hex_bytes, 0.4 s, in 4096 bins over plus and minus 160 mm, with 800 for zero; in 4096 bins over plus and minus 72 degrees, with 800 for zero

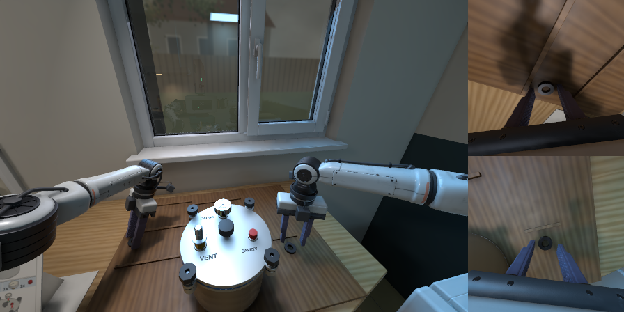R 193 460 359, 0 100 0, 98 0 -18, 52. L -354 489 381, -29 91 -29, 72 0 -70, 52. Base. Camera 516, 0 41 91, 100 0 0

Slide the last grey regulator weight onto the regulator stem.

8008008008008008009847FF7FF8007F7809805CCF800800800
